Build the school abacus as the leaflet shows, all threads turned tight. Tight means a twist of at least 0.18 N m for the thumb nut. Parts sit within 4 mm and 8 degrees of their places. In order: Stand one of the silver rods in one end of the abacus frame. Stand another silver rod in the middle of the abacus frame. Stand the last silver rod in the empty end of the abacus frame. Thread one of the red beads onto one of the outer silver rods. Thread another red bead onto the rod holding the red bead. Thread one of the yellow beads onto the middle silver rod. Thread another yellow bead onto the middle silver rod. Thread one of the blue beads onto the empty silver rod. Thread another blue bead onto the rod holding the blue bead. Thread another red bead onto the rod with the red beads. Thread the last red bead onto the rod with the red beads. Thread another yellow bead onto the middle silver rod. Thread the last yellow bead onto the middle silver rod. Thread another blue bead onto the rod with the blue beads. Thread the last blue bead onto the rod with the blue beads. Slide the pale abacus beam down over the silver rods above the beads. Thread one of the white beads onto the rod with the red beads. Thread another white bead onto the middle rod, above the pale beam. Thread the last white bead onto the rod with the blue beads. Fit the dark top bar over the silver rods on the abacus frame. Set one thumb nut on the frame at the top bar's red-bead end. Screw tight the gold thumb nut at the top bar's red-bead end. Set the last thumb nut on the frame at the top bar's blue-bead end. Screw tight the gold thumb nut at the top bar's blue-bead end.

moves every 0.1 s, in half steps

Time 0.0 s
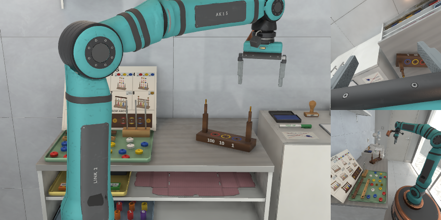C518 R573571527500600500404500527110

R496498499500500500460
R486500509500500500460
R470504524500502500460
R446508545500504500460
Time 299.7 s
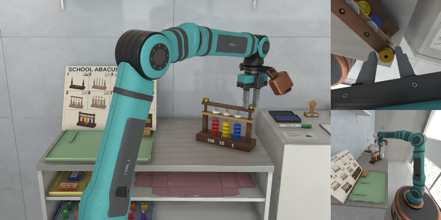C518 R580608585499600500581501558033

R499496498500364498500
R498496500500364498500
R496496499500364498500
R498496500500364500500
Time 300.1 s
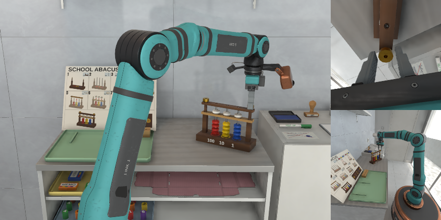C518 R580608585500600499514501599033

R499496498500364500500
R499496498502364500500
R499498498502364500500
R496498499502364500500
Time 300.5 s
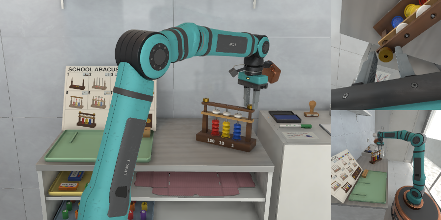C518 R580608585500600500438500578033

R498496500500364500500
R498496500500364500500
R499496498500364500500
R499498498500364500500
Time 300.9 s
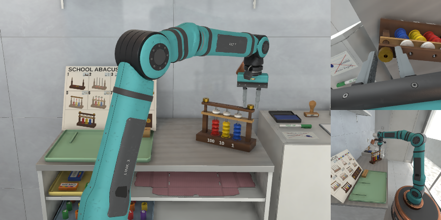C518 R580608585500600500400500509033

R497496497500364500500
R496496499500364500500
R498496500500364502500
R498498500500364502500
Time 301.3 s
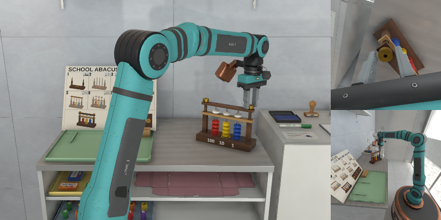C518 R580608585500600500425500434033

R498498500500364502500
R499498498500364500500
R499496498500364500500
R499496498500364500500
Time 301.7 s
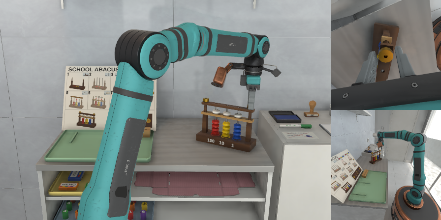C518 R580608585500600500496500400033

R498496500500374500500
R498498500500390500500
R496498499500422500500
R496498499498458500466
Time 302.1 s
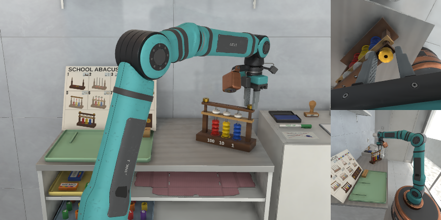C518 R580608585499600500553501415033

hold
R498496500
R498496500500500498500
hold
R498496500500518500500
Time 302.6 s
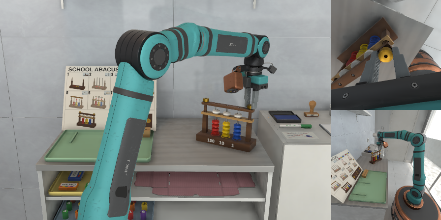C518 R580608585500600500556500417025

R498496500500544500500
R498496500500580500500
R498496500500608500500
R499496498500626500500
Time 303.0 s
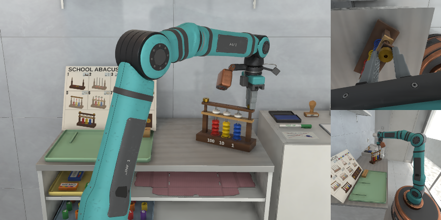C518 R580608585500600500511500401025

R499496498500632500500
R499496498500634500500
R499496498500636500500
R498496500500636500500
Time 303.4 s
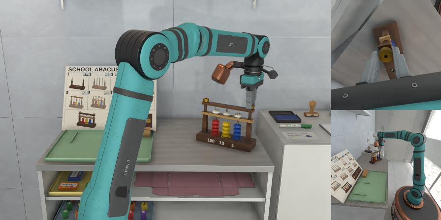C518 R580608585500600500437500423025

R499496498500636500500
R499496498500636500500
R497496497500636500500
R497496497500636500500
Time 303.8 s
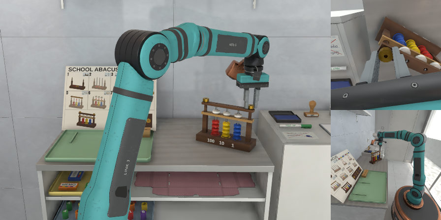C518 R580608585500600500400500492025

R497496497500636500500
R497496497500636500500
R497496497500636500500
R497496497500636500500
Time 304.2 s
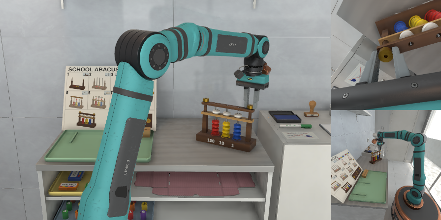C518 R580608585500600500426500567025

R497496497500636500500
R496496499500636502500
R496496499500636502500
R498496500500638502500
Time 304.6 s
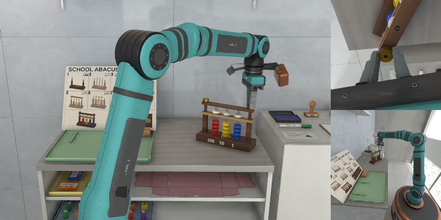C518 R580608585500600500497500600025

R496496499500638500500
R496496499500636500500
R496496499500636500500
R496496499500636500500
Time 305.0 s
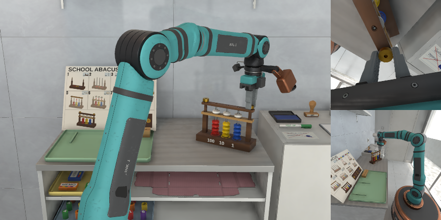C518 R580608585500600500571500571025

R498496500500636500500
R498496500500636500500
R498496500500636500500
R496496499500632500500
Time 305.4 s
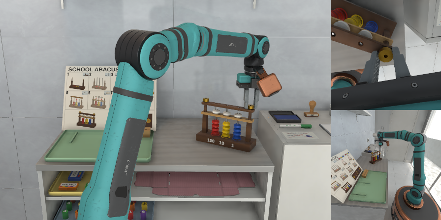C518 R580608585500600500600500497025

R496496499500616500500
R498496500500592500500
R498496500500556500500
hold
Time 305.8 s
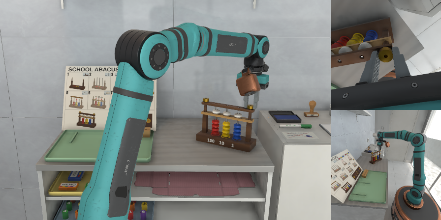C518 R580608585500600500586500450025

R498496500500508500500
hold
hold
R498496500500474500510
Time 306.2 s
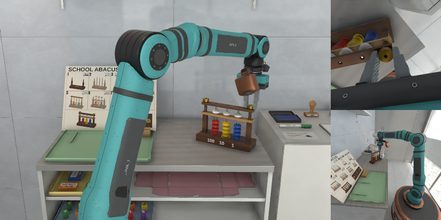C518 R580608585500600500586500448025

R498496500500444500509
R496496499500408500500
R497496497500386500500
R497496497500372500500
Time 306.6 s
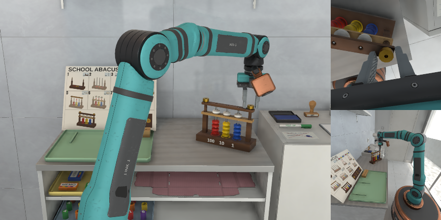C518 R580608585500600500600500500034

R499496498500366500500
R498496500500364500500
R498496500500364498500
R498496500500364498500
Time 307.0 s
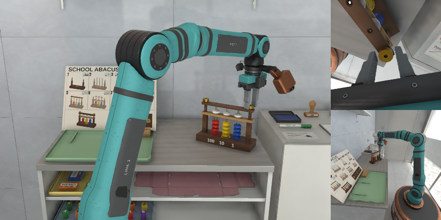C518 R580608585500600499570501572034

R499496498502366499500
R499498498502366500500
R499498498500366500500
R496498499500364500500
